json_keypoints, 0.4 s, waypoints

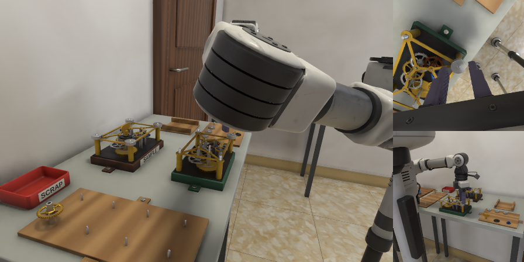R 546 -109 98, 0 0 -100, -71 -71 0, 32. Base. Camera 470 513 294, 25 -91 -33, -96 -29 6
{"arm": {"points": [545.8, -109.0, 217.9, 564.6, -90.7, 97.9, 527.8, -127.3, 97.8]}, "base": [0.0, 0.0, 0.000]}

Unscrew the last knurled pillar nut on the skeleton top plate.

{"arm": {"points": [545.4, -108.0, 200.4, 557.2, -96.8, 80.4, 534.5, -119.4, 80.4]}, "base": [-0.4, -0.3, 0.000]}
